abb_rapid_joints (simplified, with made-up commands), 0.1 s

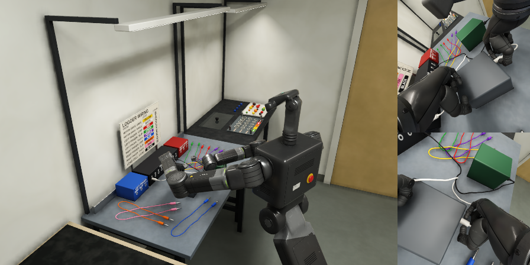R joints 64 -3 -86 68 43 -89 141, 490 94 851, 6 41 -91, 46 -82 -34, 8, tips 16 31 105, 18 64 108, 6 44 64, -10 42 57, -22 41 51. L joints 66 36 -71 64 96 -56 -47, 582 190 898, 1 0 -100, -46 89 -1, 16, tips 16 -25 104, 17 -69 106, 6 -43 74, -10 -41 66, -21 -39 60. Torso joints 356. Base. Camera -712 1078 1947, 70 -57 -43, -63 -78 -1
T_ROB_R: MoveAbsJ [64.3,-3.0,-86.0,68.3,42.7,-88.8,140.6], v10, fine, tool0;
T_ROB_R: g_MoveTo 7.8;
T_ROB_R: Set_thumb [16.1,31.4,105.4];
T_ROB_R: Set_index [17.6,64.4,107.7];
T_ROB_R: Set_middle [6.4,44.0,64.2];
T_ROB_R: Set_ring [-10.1,42.3,56.9];
T_ROB_R: Set_little [-21.9,41.0,51.3];
T_ROB_L: MoveAbsJ [65.6,36.0,-70.8,63.8,96.2,-56.0,-46.7], v10, fine, tool0;
T_ROB_L: g_MoveTo 16.0;
T_ROB_L: Set_thumb [16.4,-25.1,104.2];
T_ROB_L: Set_index [17.3,-69.0,105.5];
T_ROB_L: Set_middle [6.4,-43.3,73.8];
T_ROB_L: Set_ring [-9.5,-40.5,65.6];
T_ROB_L: Set_little [-21.3,-39.5,59.5];
Set_torso [355.9];
Set_base [0.0,0.0,0.0];

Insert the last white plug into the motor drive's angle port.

T_ROB_R: MoveAbsJ [64.3,-3.1,-86.0,68.0,42.8,-88.7,140.4], v20, fine, tool0;
T_ROB_R: g_MoveTo 11.3;
T_ROB_R: Set_thumb [17.2,28.9,106.1];
T_ROB_R: Set_index [17.9,66.2,107.7];
T_ROB_R: Set_middle [6.4,43.6,70.2];
T_ROB_R: Set_ring [-10.1,40.3,62.5];
T_ROB_R: Set_little [-21.4,40.1,55.5];
T_ROB_L: MoveAbsJ [64.8,35.6,-71.0,62.9,96.3,-55.8,-47.5], v80, fine, tool0;
T_ROB_L: g_MoveTo 27.6;
T_ROB_L: Set_thumb [16.4,-17.7,108.2];
T_ROB_L: Set_index [15.5,-77.3,109.1];
T_ROB_L: Set_middle [6.4,-43.4,73.4];
T_ROB_L: Set_ring [-9.5,-39.9,65.3];
T_ROB_L: Set_little [-20.9,-39.5,59.0];
Set_base [0.1,0.2,0.0];
